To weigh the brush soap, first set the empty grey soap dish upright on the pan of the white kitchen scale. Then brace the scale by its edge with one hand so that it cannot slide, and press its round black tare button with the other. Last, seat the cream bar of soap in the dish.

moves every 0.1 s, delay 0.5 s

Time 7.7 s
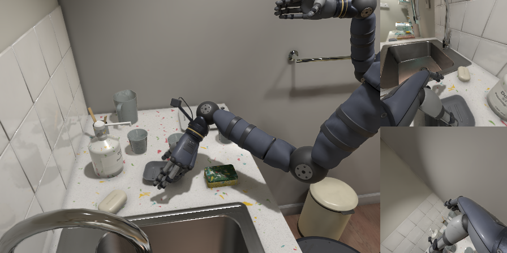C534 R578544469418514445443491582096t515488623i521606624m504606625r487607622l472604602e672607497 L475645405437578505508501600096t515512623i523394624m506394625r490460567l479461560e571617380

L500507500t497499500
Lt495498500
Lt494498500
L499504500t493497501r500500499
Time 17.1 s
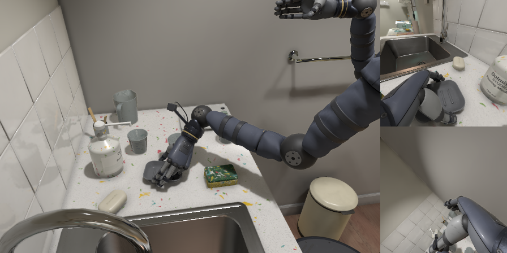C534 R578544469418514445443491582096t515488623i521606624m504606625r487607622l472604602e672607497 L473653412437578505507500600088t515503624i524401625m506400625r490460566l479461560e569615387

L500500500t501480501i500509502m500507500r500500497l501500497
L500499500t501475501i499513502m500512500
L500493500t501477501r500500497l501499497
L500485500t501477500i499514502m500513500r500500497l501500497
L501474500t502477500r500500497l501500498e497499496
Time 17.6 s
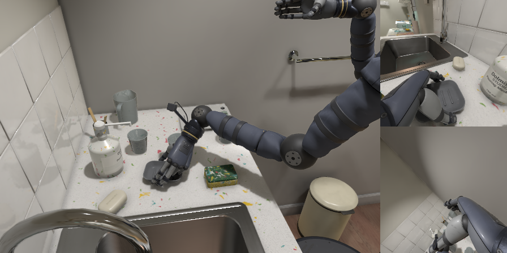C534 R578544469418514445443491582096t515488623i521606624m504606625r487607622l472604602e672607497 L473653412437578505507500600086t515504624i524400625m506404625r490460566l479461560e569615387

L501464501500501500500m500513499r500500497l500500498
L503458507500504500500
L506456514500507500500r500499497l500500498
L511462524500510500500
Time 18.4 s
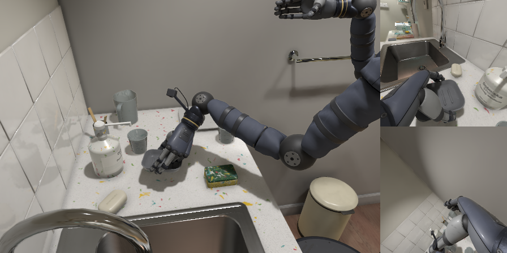C534 R578544469418514445443491582096t515488623i521606624m504606625r487607622l472604602e672607497 L473638414438578506510500600082t515500625i524401625m506404626r491460559l479461554e568614386

L521498550500514500500r499499499l500499499e508499516
L521499550500513501500e507498517
L521500550500513500500
L521500550500514500500r500498499
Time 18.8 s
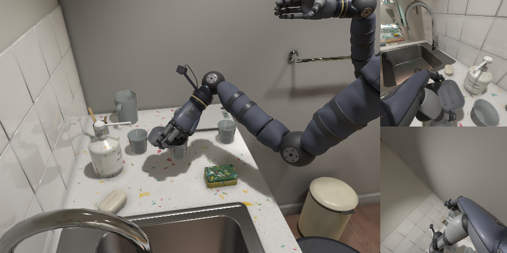C534 R578544469418514445443491582096t515488623i521606624m504606625r487607622l472604602e672607497 L480625430440578517528500596082t515500625i524401625m506404625r491459557l479460552e569614391

L520499550501514500500e497493512
L520500550501514500500e492491511
L520499549500514500500e489489512
L520503548500514499500e495490516
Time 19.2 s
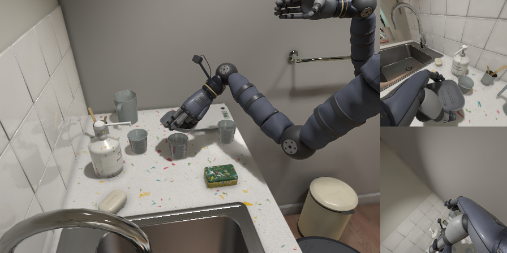C534 R578544469418514445443491582096t515488623i521606624m504606625r487607622l472604602e672607497 L488625449443578527544500590082t515500625i524401625m506404625r490458556l478459551e572613397

L519507547500513499500e501491518
L517517541500511500500e505494516
L514525533501509500500
L509533521501507500500
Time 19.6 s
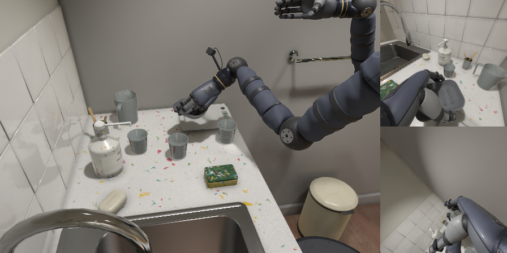C534 R578544470418514445443491582096t515488623i521606624m504606625r487607622l472604602e672607497 L497625471450577538561500579082t515500625i524401625m506404625r490457555l478459551e572611403

L505534512500505500500e497497501
L502531504e494497499
L500523500
L501517499
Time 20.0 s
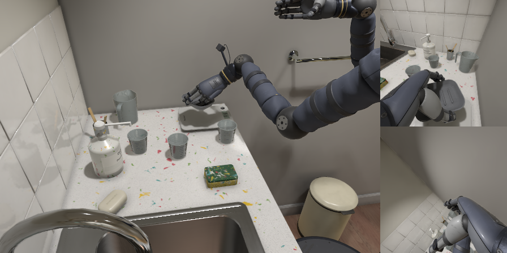C534 R578544470418514445443491582096t515488623i521606624m504606625r487607622l472604602e672607497 L506631492458578547575501566082t515500625i524401625m506404625r490457555l478459551e572606412

L501511500
L501506499
hold
hold
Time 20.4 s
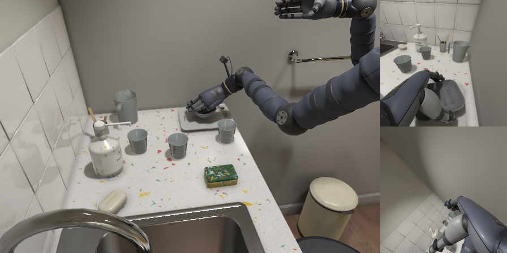C534 R578544469418514445443491582096t515488623i521606624m504606625r487607622l472604602e672607497 L508644497461578549579500561082t515500625i524401625m506404625r490457555l478459551e572606412

hold
hold
Rt518509502i501507497m500503500r500501500
Rt548539497i502520490m500516497r499508497l499502499
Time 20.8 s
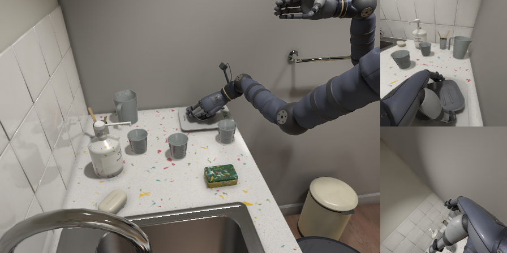C534 R578544470418514445443491582096t515488623i521606624m504606625r487607622l472604602e672607497 L509648497461578550579500561082t515500625i524401625m506404625r490457555l478459551e572606413

Rt559569479i504529482m500529491r498521491l496506496
Rt536587459i505530476m500537482r497525486l492512490
Rt497578456m501529481r496526482l491514488
Rt481548471l492513487 Lt500477500
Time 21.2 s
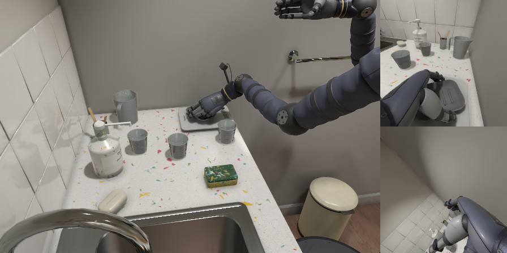C534 R578544469418514445443491582096t515488623i521606624m504606625r487607622l472604602e672607497 L509648497461578550579500561082t515500625i524401625m506404625r490457555l478459551e572606413

Rt484520489i500503496m500506494r499506495l496505494
Rt491504500i501498502m500494506r500498502l498502497
Rt493495509i502492507m500447524r501475515l500492506
Rt488487514i503484512m501400502r504422512l506457515
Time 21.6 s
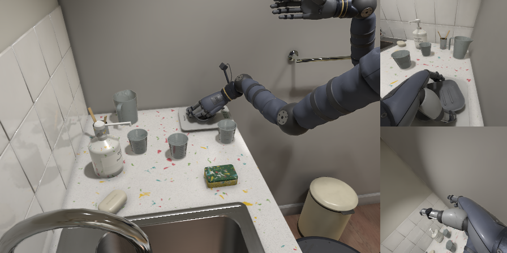C534 R578544469418514445443491582057t579568596i526637605m504643612r485630610l466612597e672607497 L509648497461578549579500561082t515500625i524401625m506404625r490457555l478459551e572606413

Rt480482515i502477514m501404458r507402472l514424492
Rt478485509i501484509m500445442r506430440l515431458
Rt485491505l515468450
Rt494496500i500498500m500499488l506496472
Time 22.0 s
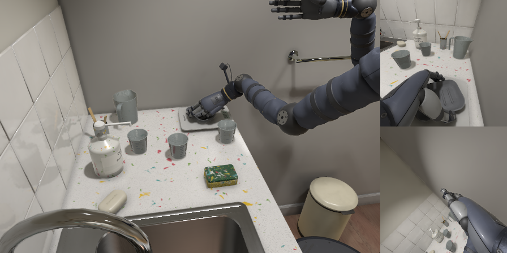C534 R578544469418514445443491582027t559600578i527637604m504647609r483639604l461618591e672607497 L509648497461578549579500561082t515500625i524401625m506404625r490457555l478459551e572606413

Rt499497500i500502499m500500493r500501495l500500494
Rt500498500m500501495l500500498
Rt500499500i501503498r500501499l500500498e493508487
Rt500499500i501503498e486515472
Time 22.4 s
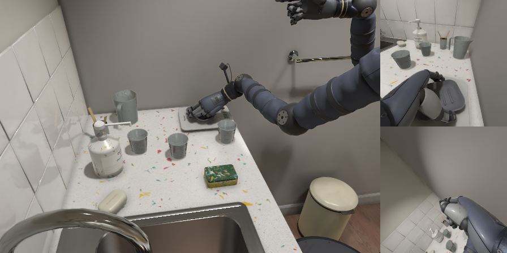C534 R578544469418514445443491582000t539584594i529611622m505541581r490538583l474541585e672607497 L509648497461578549579500561082t515500625i524401625m506404625r490457555l478459551e572606413

Re483517465
Rl500501499e482515463
Re481513462
Re482509464
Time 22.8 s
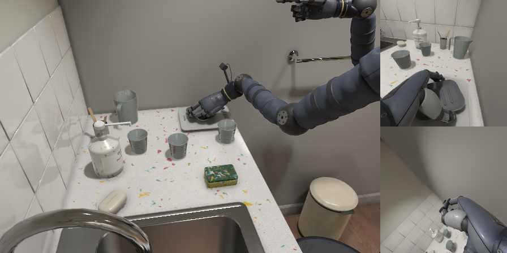C534 R578544469418514445443491582000t533579595i528607624m505540565r490537559l478537557e671608495 L509648497461578549579500561082t515500625i524401625m506404625r490457555l478459551e572606412

hold
Re495501491
hold
hold
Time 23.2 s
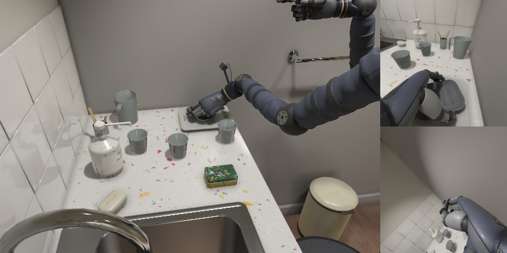C534 R578544469418514445443491582000t533578595i528606624m505540564r490538559l478537555e664614480 L509648497461578550579500561082t515500625i524401625m506404625r490457555l478459551e572606413

hold
R497506501e510501507 Lt499483500i499511501m500509500
R495513503e521502514 Lt500494500i500504500m500503500
R492523506500501498500e530502518 Lt500501500i500499500m500499500
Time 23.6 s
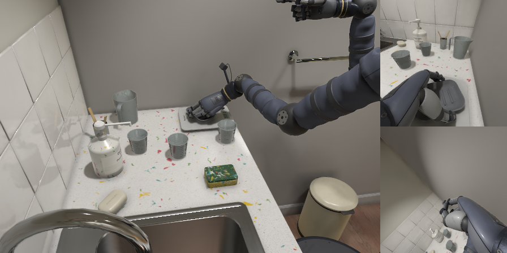C534 R578544469418514445443491582000t533578595i529606624m505540564r490538559l478538555e661616474 L509648497461578550579500561082t515500625i524401625m506404625r490457555l478459551e572606413

R490531509501502497500e534499520 L500500501t500502500i500497500m500498500
R487539511502503495500e531500516 Lt500503500i500500501m500497500
R484545512502504492500e521502504 L500499500t500503501i500496500m500496500
R482548512503505490500e512504494 L499494499t500509499i500496499m500492500r500502504l500500503
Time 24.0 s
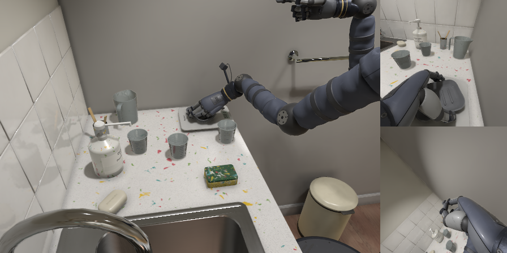C534 R578545469418514445443491582000t533578595i529606624m505540564r490538559l478538555e662616475 L509648497461578550579500561082t515500624i524401625m506404625r490457555l478459551e572606412

R482548511504506490500e507505490 L499488497i500496499l500501503
R482549511504506490500e504505490 L499485491500502500500r500502507l501502506
R482548512503506490500e501503493 L498485483500504499500r500500504l500501503
R482548512503506489500e501498503 L497489478500508499500r500500502l500500502
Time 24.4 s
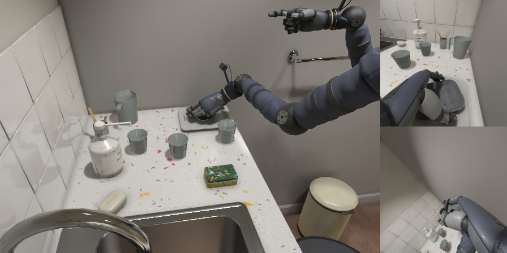C534 R573557473417519447445492583000t533578595i529606624m505540564r490538559l478538555e675616482 L509648497461578549579500561088t515503624i524399625m506402625r490457555l478459551e572606413

R482548512503506489500e498498504 L496494477499512498500r500500502l500500502e485510462
R482548512504506490500e495500500 L496498478499513498500e484507462
R482549511504506490500e493498504 L497500480499512498500r500500502e487505466
R482548512503506490500e490496506 L498501482499512499500r500500502l501500501
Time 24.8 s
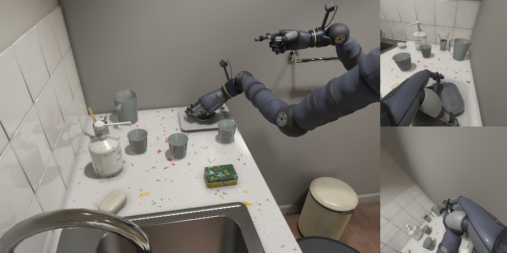C534 R566578479417533455451495587000t533578595i529606624m505540564r490538559l478538555e679618479 L508644496462578550580500560096t515511623i524394624m506394625r490459560l478460554e572607410

R482548513503506490500e487494509 L498502482499512499500l501500501
R482548512503506489500e484495504 L497504480499513498500
R482548512504506489500e481497496 L496506477499515498500r500501501
R482548512503505490500e480499491 L496510477499514498500
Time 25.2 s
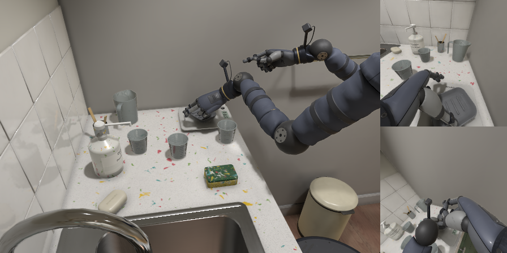C534 R558600484420547463458499591000t533578595i529606624m505540564r490538559l478538555e678618479 L507641486471579554588499548096t515512623i524394624m506394625r490459564l478460558e566611396

R483546510503505492500e480500490 L497514480499512498500
R486541510502504495500 L499517488499508499500
R489534509501502497500 L500518494
R494526507 L500516498
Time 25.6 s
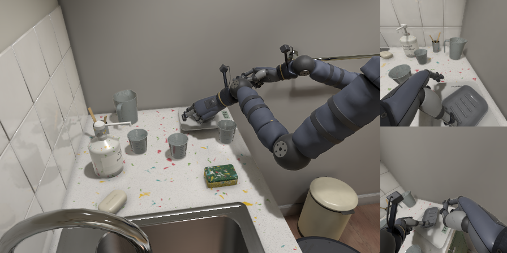C534 R551621490425560472466500594000t533578595i529606624m505540564r490538559l478538555e673616482 L507642479483581557595498531096t515512623i524394624m506394625r490459565l479460559e562612382

R497517503 L500511500500500500500
R500509500 L500506500
hold
hold
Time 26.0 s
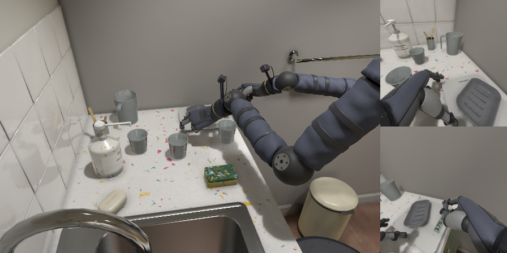C534 R544641495431570480472500596000t533578595i529606624m505540564r490538559l478538555e665615478 L506647471495582558599496515096t515512623i524394624m506394625r490460566l479460559e559611370

hold
R501505500
R502509499
R502511499 Lt498499500
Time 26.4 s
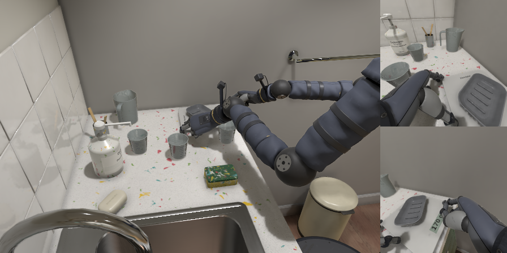C534 R542649497432570480472500596000t533578595i529606624m505540564r490538559l478538555e662615477 L506652470495582557599496514096t516513623i524394624m506394625r490460566l479460559e560611369

R501510500
R501510501
R501508501i500503498 Lt497499500
R500506500i499504498 Li499501500
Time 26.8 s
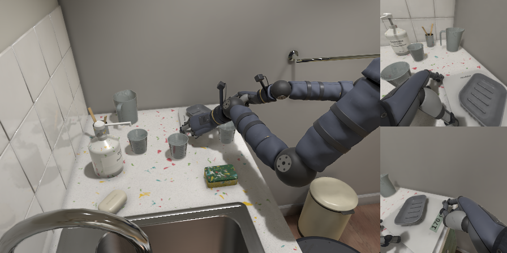C534 R542650496432570480472500596000t533578595i529606624m505540564r490538559l478538555e662615476 L506652470496582558599496514096t516513623i524394624m506394625r490460566l479460559e560611369

Ri499504497
Ri498504497
Ri498504496
Ri498505496 Lt497499500
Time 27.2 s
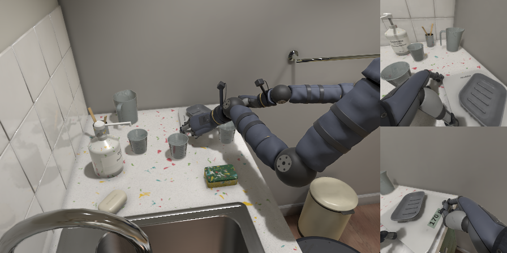C534 R543654496432570480472500596000t533578595i529606624m505540564r490538559l478538555e663616475 L506652470496582558599496514096t516513623i524394624m506394625r490460566l479460559e560611369

Ri497504496
Ri497503496
R501500501
R502495501i497499499e501498506
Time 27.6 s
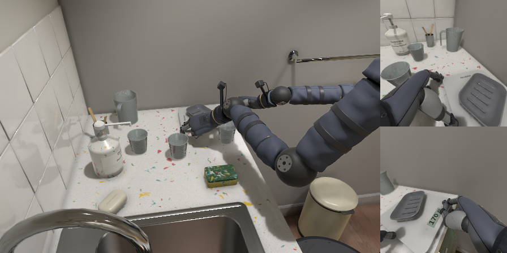C534 R543655496431570481472499596000t533578595i530607624m505540564r490538559l478538555e663616474 L506652470495582558599496514096t516512623i523394624m506394625r490460566l479460559e560611369

R503489501i497500499 L500499500i501500500
R507481500i499498502 L500493500
R515475499i501497503 L500485500t498498500i501501500
R525472499i502497503 L499474499t500499500i500500501
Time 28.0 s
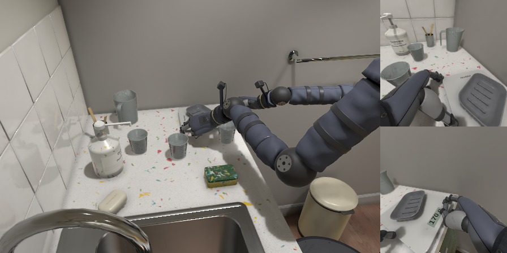C534 R542655496431570481472499596000t533578595i530612618m505540564r490538559l478538555e663616474 L506652470496582558599496514096t515513623i523394624m506394625r490460566l479460559e560611369

R533472498i501496503 L498467496500499500500t502501500
R538472498500500500500i501498502e534502511 L494463490500496500500e489492493
R540473497i500500501e536500512 L490465482500494501500
R540474497i500502500 L483473472500492501500
